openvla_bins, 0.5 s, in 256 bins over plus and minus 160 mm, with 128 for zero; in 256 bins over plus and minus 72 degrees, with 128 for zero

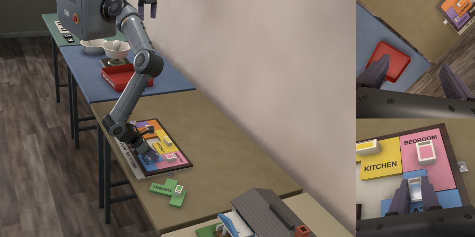R -109 168 1764, 56 52 65, 42 49 -76, 24. L -164 -538 2049, -7 90 43, -55 32 -77, 94. Base. Camera 1091, 9 -86 -51

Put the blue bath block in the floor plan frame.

128 129 129 128 127 129 121 128 128 128 128 128 128 255 128 128 128
